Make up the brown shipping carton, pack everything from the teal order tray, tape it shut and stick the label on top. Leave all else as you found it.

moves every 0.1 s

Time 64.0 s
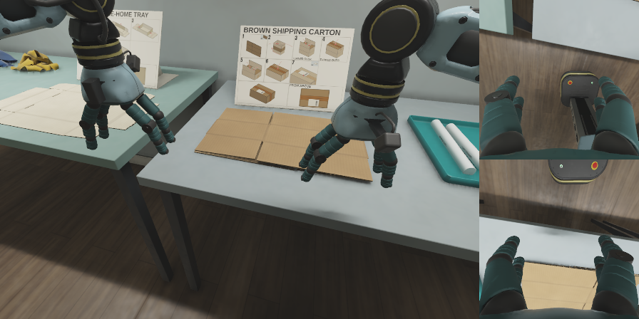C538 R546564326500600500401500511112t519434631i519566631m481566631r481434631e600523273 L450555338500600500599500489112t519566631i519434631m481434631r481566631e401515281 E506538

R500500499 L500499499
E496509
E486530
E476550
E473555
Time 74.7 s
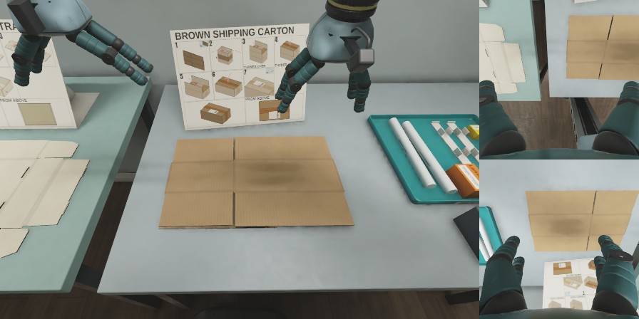C551 R535560334501600502400501498112t519435631i519565631m481565631r481435631e594518287 L438551335501600500600499502112t519590617i519410616m481410616r481590616e396511272 E500552

R502514523523479494500t500504500i500496500m500496500r500504500 L503517504499487498500i500513508m500513508r500487508
R503519531532471492500t500510499i500491499m500491499r500509499 L504520505499485497500t500490506i500511507m500511507r500488507
R504523537539466490500t500506501i500490502m500491502r500510502e521511490 L504524506499481497500t500491505i500510506m500510506r500490506
R505524541542462490500t500502499i500499499m500499499r500501499e527517487 L505528507499477496500t500492505i500513508m500513508r500487508
R505525542544460489500t500503499i500498499m500498499r500502499e530522485 L505531507498475495500t500486507i500513507m500513507r500488507
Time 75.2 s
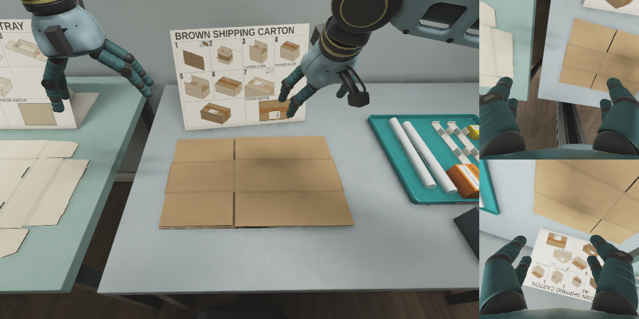C551 R536568349502589546409521463095t519444632i519555633m481555633r481445633e600522285 L440561337505600499597496526112t519574627i519428628m481428628r481572628e396513274 E500552

R505526543545459489500t500508499i500494498m500494498r500506498 L505533507498473495500t500488506i500512505m500512505r500488505e495515508
R505527543546459489500t500511500i500491499m500491499r500509499 L504534507497472495500t500488503i500512502m500512502r500488502e494517508
R505527543546459489500t500509500i500490499m500490499r500510499 L503534507497472495500t500488501i500513501m500513501r500488501
R505527542546459490500t500503500i500498500m500498500r500502500 L503534506497472495500t500488500i500512500m500512500r500488500
R503527537544458491500t500510500i500485500m500485500r500515500 L502533505497472495500t500489500i500511500m500511500r500488500e494518506
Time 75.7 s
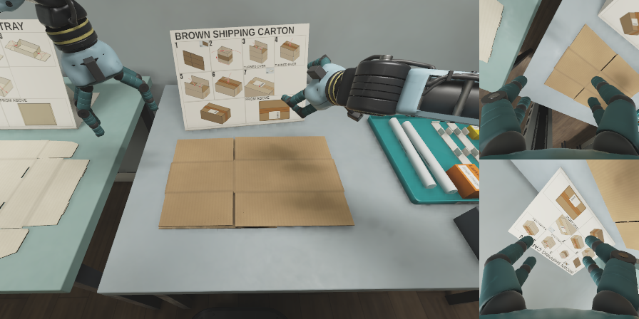C551 R537576367480554582437557447075t519455631i519546631m481546631r481454631e611535279 L442573340512599498582492557094t519555631i519445631m481445631r481556631e394519277 E500552

R496526519539455496500t500505500i500495500m500495500r500505500 L502533504497472495500t500489500i500511500m500511500r500489500e493518505
R488525497531451501500t500505500i500496500m500495500r500505500 L501532503497472496500t500489500i500511500m500511500r500489500
R485523468516447504500t500505499i500493499m500493499r500507499 L500531502496473496500t500489500i500511500m500511500r500489500
R490520446502445502500t500516498i500475496m500475496r500525496e514525476 L499530501496473496500t500497500i500505500m500505500r500494500
R516514440490450490500t500504500i500494500m500494500r500506500e513495477 L499530501495472496500t500486498i500522497m500522497r500477497e494518503
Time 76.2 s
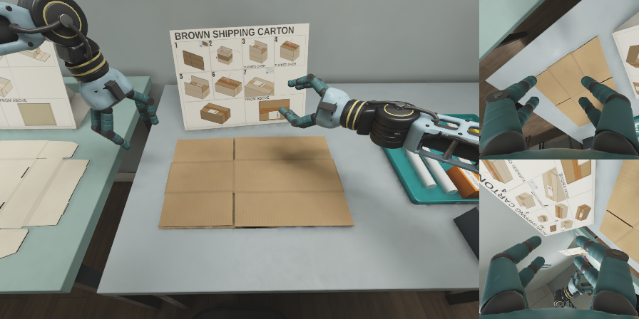C551 R531584363424524561476577441040t519470630i519527630m481527630r481473630e618552271 L442587342519598498552492585064t519540631i519460631m481460631r481540631e391524278 E500552

R545512446483457476500t500496501i500505501m500505501r500494501e510476479 L498530501495472496500t500498500i500504500m500504500r500496500
R574512457480465462500t500492501i500512501m500512501r500488501 L497531500495472496500t500484498i500522496m500522496r500478496
R589513466479471454500 L496531500495472497500t500504501i500493501m500493501r500507501
R593518471476479453500 L497531499495474497500
R586525475473489457500 L497532499496477497500i500488501m500488501r500512501e494518501
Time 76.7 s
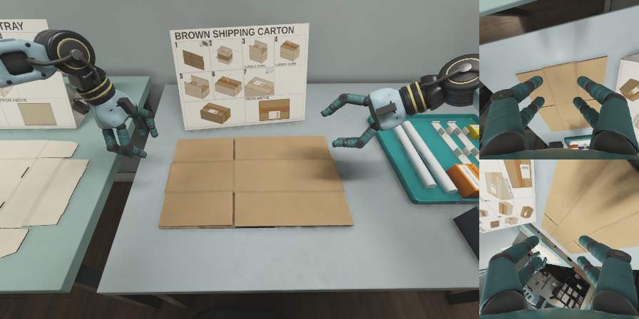C551 R559590346430570515539555426058t519463631i519537631m481537631r481463631e621544265 L441599343524597499517497599053t519536631i519466631m481466631r481533631e389530279 E500552

R565535482470505468500 L497534498497482498500t500503500e495519502
R541544488469520479500 L497536499498487499500
R521549494471531489500 L498533499499491499500
R509550497473537495500 L499530499
R504544498478534498500 L499525499500497499500
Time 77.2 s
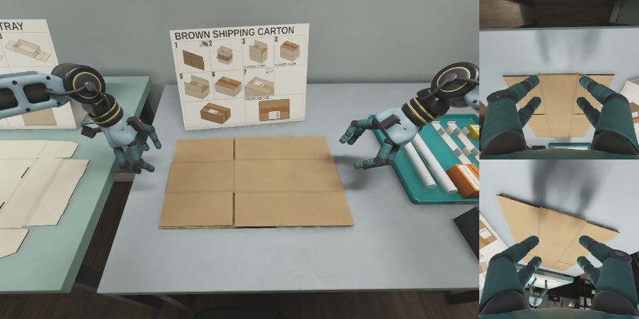C551 R573608342449586500521513403058t519463631i519537631m481537631r481463631e619542269 L440612343526597500501500600058t519537631i519463631m481463631r481537631e388537279 E500552

R501535498483528499500 L499522498
R500523498489519499500 L499515498500499500500
hold
L500503499
hold
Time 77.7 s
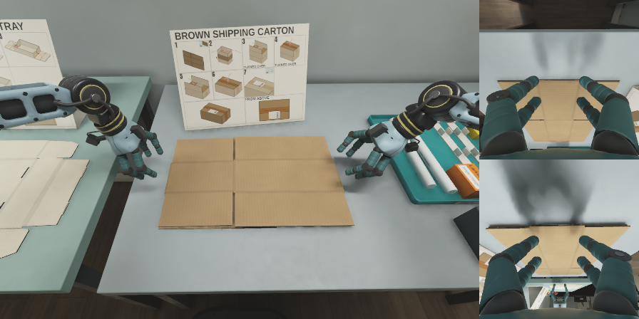C551 R573616342450586500500500400058t519463631i519537631m481537631r481463631e618544271 L440617342526597500500500600058t519537631i519463631m481463631r481537631e388539280 E500552

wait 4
R500498498 L500499498
hold
hold
R499499499 L499499499
hold
hold
hold
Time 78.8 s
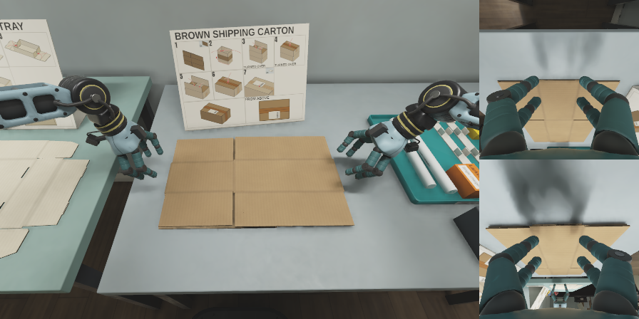C551 R573616342450587500500500400058t519463631i519537631m481537631r481463631e618544271 L440617342526597500500500600058t519537631i519463631m481463631r481537631e388539280 E500552

R498508499 L500507498500500505500
R496517500500499500500 L500516498500500511500e509503511
R495525501 L500528498500500518500e516506519
R495527501 L501535498500499522500e520511523
R495526501 L502536498500499518500e520512522
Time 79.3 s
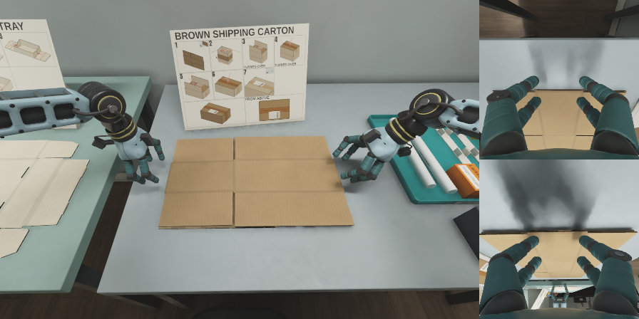C551 R572622343450586499501499400058t519463631i519537631m481537631r481463631e617546274 L440624342511599500500500600058t519537631i519463631m481463631r481537631e392540285 E500552

R495523500 L503531498501499512500e517512518
R495516500501500500500 L503521499501500506500e511508511
R495509499 L503511499e507505507
R494503499 L503504499e504503504
R493500499 L504502499
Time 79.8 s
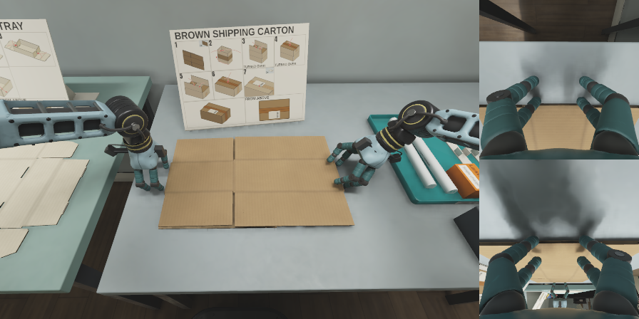C551 R570628343450586500501500400058t519463631i519537631m481537631r481463631e615548276 L441632342500600500499500600058t519537631i519463631m481463631r481537631e396543289 E500552

R493496499 L503502499500500500500
R494491499
R494485499
R493481499 Li500501500m500501500
R492481499
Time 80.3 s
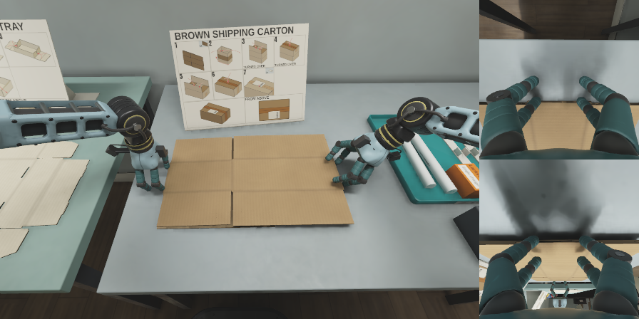C551 R568625343450587500501500400058t519463631i519537631m481537631r481463631e615547276 L441632342500600500499500600058t519537631i519463631m481463631r481537631e396543290 E500552

R490482499
R489483500i500500501
R488484500
R488483500
R488483499t499499500 Lm500500501
